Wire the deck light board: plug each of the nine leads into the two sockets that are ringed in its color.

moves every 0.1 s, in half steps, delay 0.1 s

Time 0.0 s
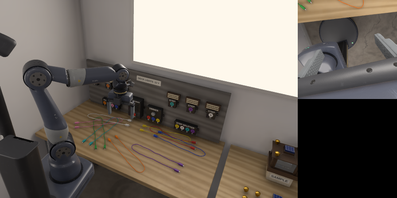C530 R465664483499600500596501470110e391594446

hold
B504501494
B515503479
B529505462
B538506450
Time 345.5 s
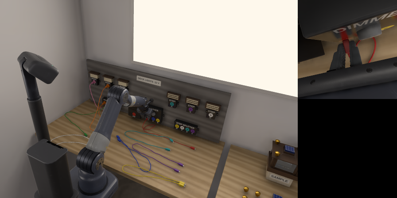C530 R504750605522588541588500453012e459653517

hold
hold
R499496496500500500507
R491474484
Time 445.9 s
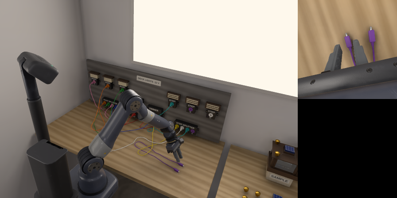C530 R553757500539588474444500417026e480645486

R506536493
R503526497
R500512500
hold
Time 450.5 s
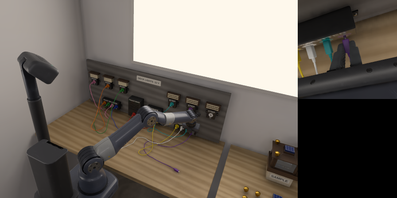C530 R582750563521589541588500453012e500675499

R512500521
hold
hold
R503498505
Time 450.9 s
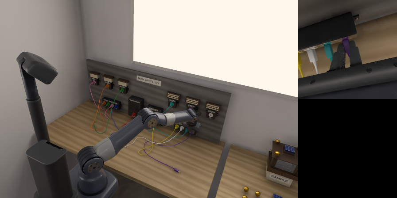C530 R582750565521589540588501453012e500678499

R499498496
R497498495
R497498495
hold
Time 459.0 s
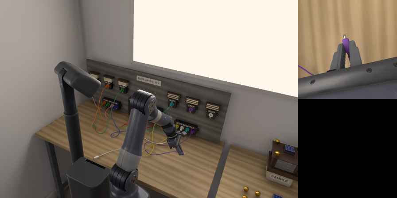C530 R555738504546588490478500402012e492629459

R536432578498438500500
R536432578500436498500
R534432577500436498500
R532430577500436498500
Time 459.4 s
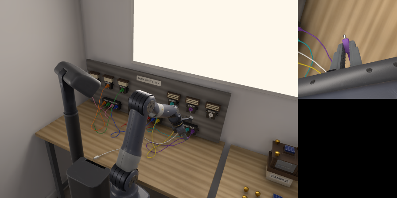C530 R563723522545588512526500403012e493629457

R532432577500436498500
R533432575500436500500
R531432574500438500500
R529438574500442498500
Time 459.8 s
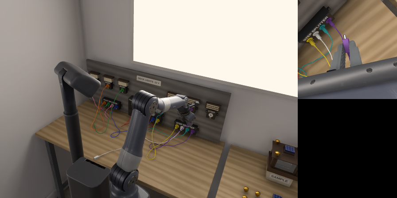C530 R570708539534588532567501426012e498631461

R531448572500448498500
R529464564500462498500
R524482550500482498500
R515494532500494500500
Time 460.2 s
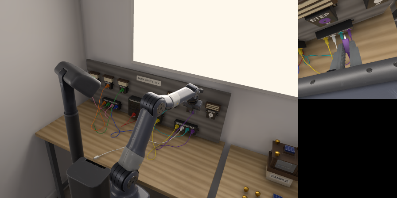C530 R577699554523588541588500452012e507638469

hold
hold
hold
R500498498
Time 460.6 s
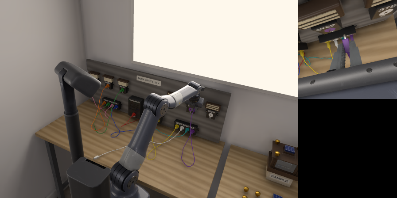C530 R578698557522588541588500453012e509639471

hold
hold
hold
hold
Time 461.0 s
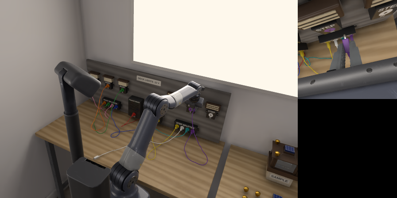C530 R578699557522588541588500453012e509640471

R498498498
hold
hold
R498498498
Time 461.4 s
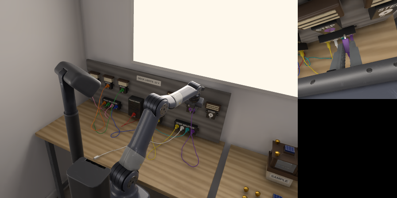C530 R578698557522588541588500453012e509639471

hold
hold
hold
hold
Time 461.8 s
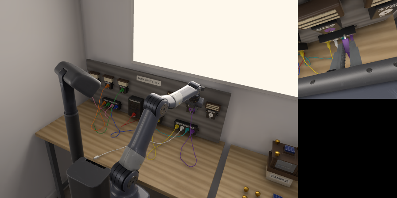C530 R578698557522588541588500453012e508639471

hold
R486514507
R473530519
R470538526
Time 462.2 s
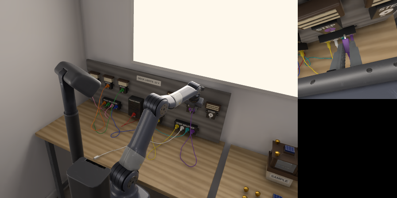C530 R576701558522588541588500453012e508639472

R474534527
R484524527
R495512523
R504506519
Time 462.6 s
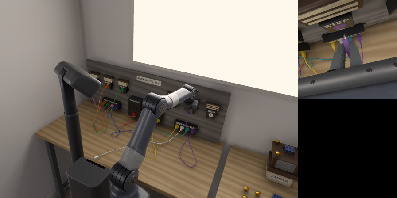C530 R572707564522588541588500453012e508642476

R507500516
R509498516
R511498517
R512498519
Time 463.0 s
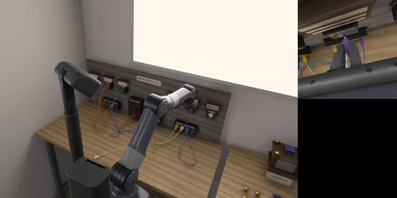C530 R573708568522589541588500453012e510645479

R514498521502500498500
R512498521
hold
hold
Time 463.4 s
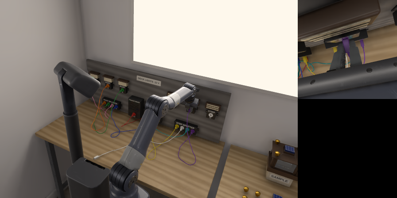C530 R574708570521589540588500453012e511647481

hold
R503498503
R499496494
R498496491
hold
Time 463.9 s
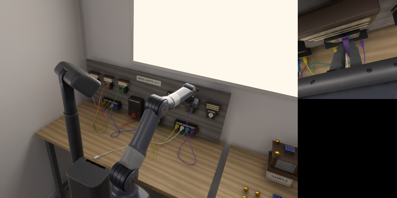C530 R574708570522588541588500453012e510645480

hold
R497496493500500500510
R497496493500500500509
hold
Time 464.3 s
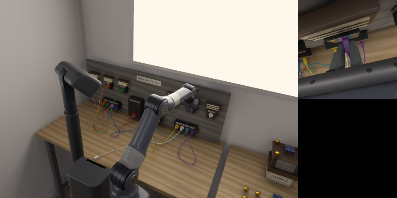C530 R574708569522588542588500453022e510645479

hold
R499494496500500500507
R491472484
R482450463500500500509
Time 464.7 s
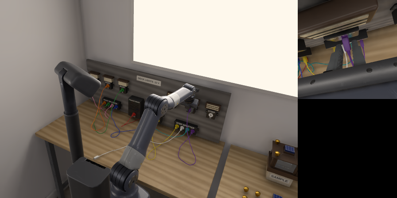C530 R574707569522588541588500453026e509643478

R465448435
R452460412
R438484402500494500500
R426508408500484500500
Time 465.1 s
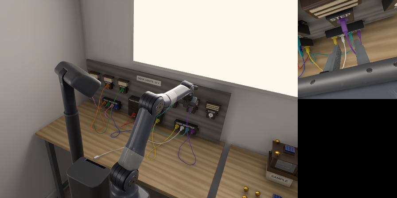C530 R565697554522588542589500454030e498632462

R405528430498464500500
R387540456498446500500
R381546474498436500500
R378548477498432502500
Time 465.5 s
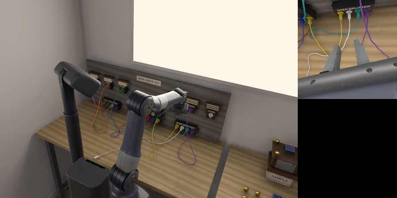C530 R543704540509588547598499483030e487626450

R376548479500432502500
R376548477500432500500
R377548475500430500500
R378546475498430502500
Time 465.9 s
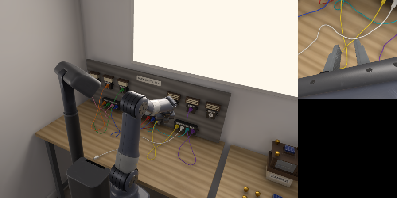C530 R517715535486588545594499533030e483625447

R377548475498430502500
R377548475500430500503
R379546473500432500500
R379548471500432502500
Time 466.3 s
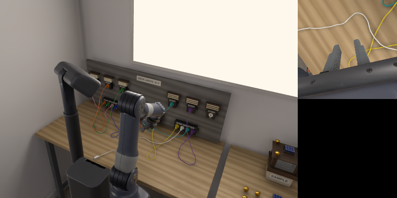C530 R490725529465588531565499576033e481625449

R381548472498432502500
R383548472498432500500
R381548472500430500500
R384546470500432502500
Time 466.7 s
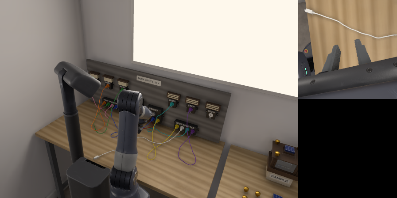C530 R464735523455589510520500598033e478627458

R384548468500432502500
R386548469500432500500
R390544471500434500500
R397542473500438500500
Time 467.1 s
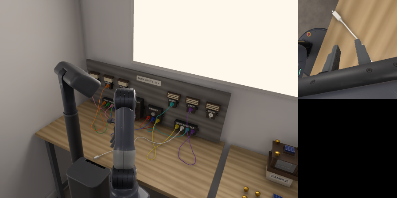C530 R440746516456589486469500595033e469631470

R421534478500452500500
R446524486500466502500
R471510494500482502500
hold
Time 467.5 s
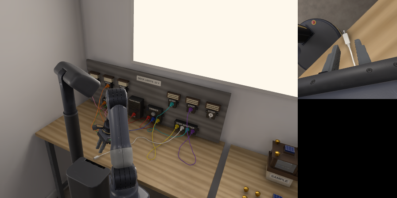C530 R424752512463588472440500580033e461636477

hold
R502500500
hold
hold
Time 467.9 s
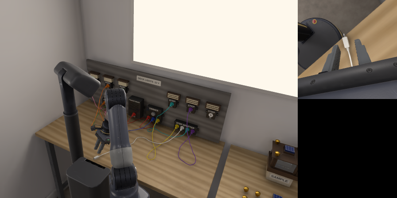C530 R424752512463588472440500580033e461636477

hold
R504500501
hold
hold
R500498498
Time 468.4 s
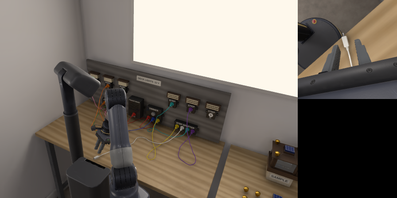C530 R424753512463588472440500580033e461636477

hold
R497510493500500500494
R494530482500498500500
R492542480
R495540487
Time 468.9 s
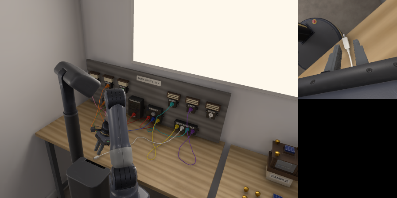C530 R423757510463588471439500579027e459638480

R499528494
R501512496
hold
hold
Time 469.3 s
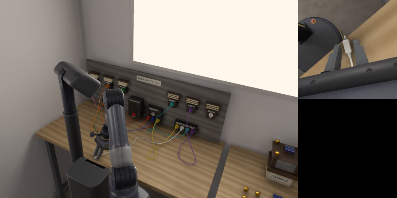C530 R423762509463588471439500579027e458639482

hold
R500498500500500500473
hold
hold
hold
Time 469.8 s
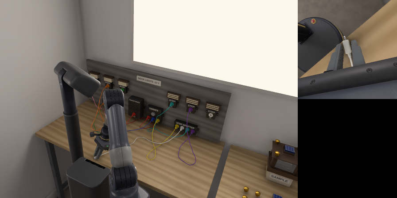C530 R422762509463588471439500579013e458639482

hold
hold
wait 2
R510466500500502500500
R522436501500508500500
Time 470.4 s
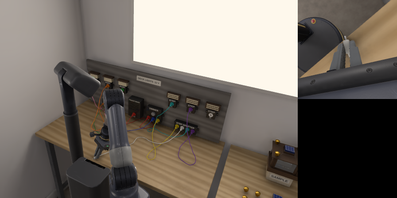C530 R423759509463588471440500580012e459638481

R558430507502526500500
R595442515500542500500
R617450518500550500500
R623458519500552500500
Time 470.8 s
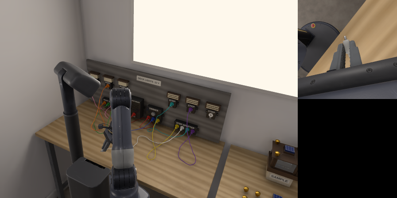C530 R441746512456588483464499593012e471630468

R627462518500554500500
R629462520498556500500
R627462520498554500500
R629464520500554498500
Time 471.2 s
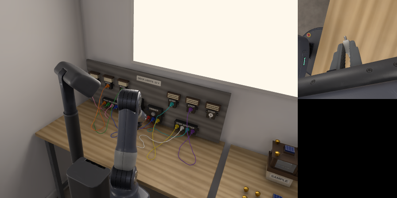C530 R468738517452588502504500600012e480627458

R631462519500556498500
R631462519500556500500
R633462519500556500500
R631462521500554498500
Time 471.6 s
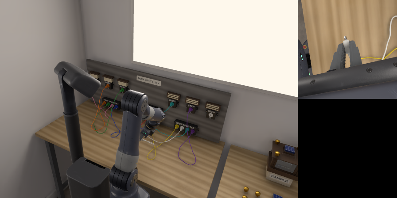C530 R496729521457588521545500589012e486626452

R631462521498554498500
R633462519500556500500
R633462517500556500500
R633462517500556500500
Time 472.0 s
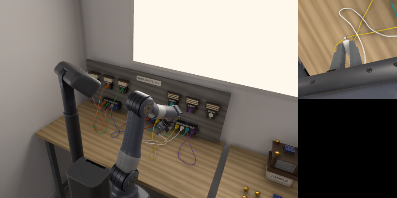C530 R524721525470588536577500564012e492627452

R633462519500556498500
R633462519500556498500
R631462517500556500500
R634462515500556500500
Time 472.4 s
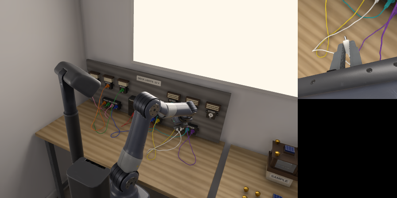C530 R553713529487588545596501527012e500630454

R632462515502554498500
R634462515502556498500
R632462515500556498500
R630462514500554498500
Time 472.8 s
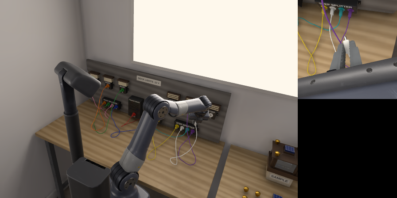C530 R583704532507588546599500485012e511635458

R623466517500550498500
R614470521500546500500
R583482533502530500500
R551494540502514498500
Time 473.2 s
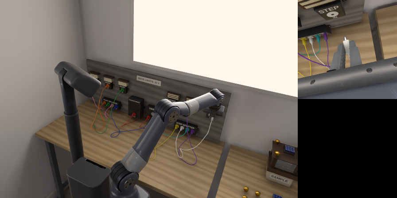C530 R606698537520589542589501455012e524646466

R521498527
hold
hold
hold
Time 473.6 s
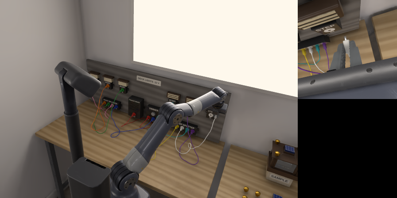C530 R609698541522588542588500453012e527650469

hold
hold
hold
R496498499
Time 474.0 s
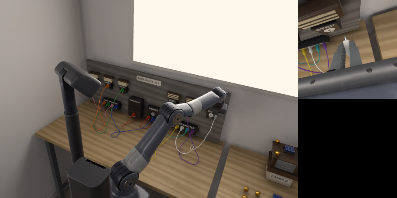C530 R609698541522588542588500453012e527650469

hold
hold
hold
hold
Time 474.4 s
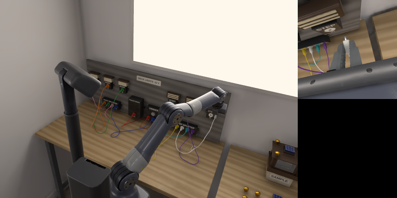C530 R609698541522588542588500453012e526650469

hold
R486512507
R471528518
R469532528
R475528531
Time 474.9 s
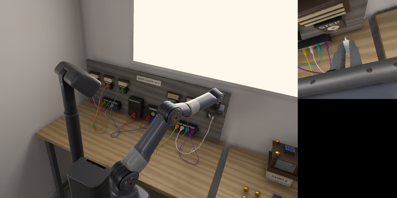C530 R605703545522588542588500453012e524648470

R486520528
R494510525
R502504521
R506502518
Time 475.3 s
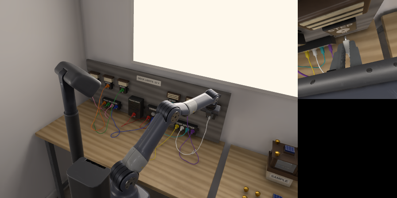C530 R603707551522588542588500453012e525651474

R509498516500502500500
R511498517
R510496519
R511498523
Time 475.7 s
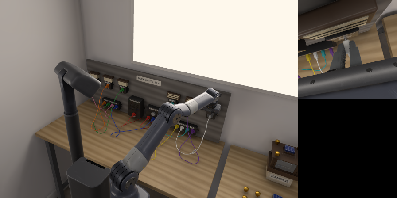C530 R605707553521589540588500453012e527656477

R510498521
R507498514
hold
hold
R502498502
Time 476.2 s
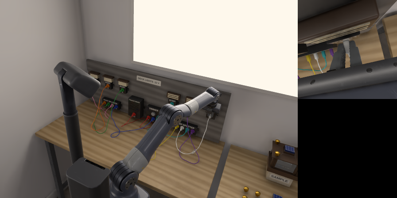C530 R605706554521589540588500453012e528657478

R497498495
R495498493
hold
R497496495
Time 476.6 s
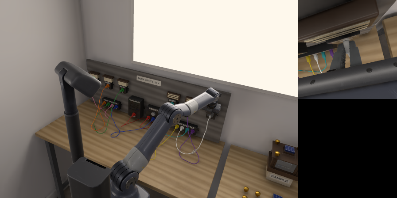C530 R605707554523588542588500453012e527654476

hold
R497496495500500500510
R497496495500500500509
hold
hold
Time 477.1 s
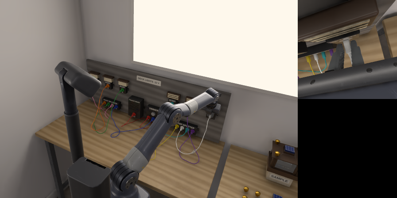C530 R605706554523588542588500452021e527654476

R497496495500500500506
R491476484
R483452467500500500506
R470448442
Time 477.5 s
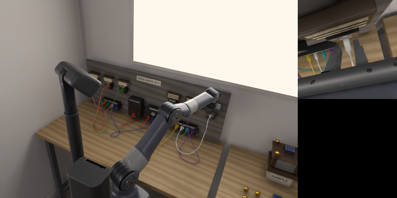C530 R604703552522588542588500452030e524651473

R457458419
R447476404
R438494400500498500503
R428502408
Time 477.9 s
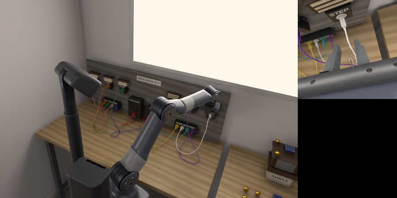C530 R594696534523588542588500453033e511635459

R416500416498500502503
R410500425
R407500428498500502503
R410500435
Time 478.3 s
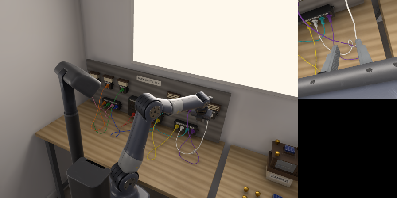C530 R576696516522588542588500453039e492626445

R419500441500500500500
R435500453
R456500466
R477500483
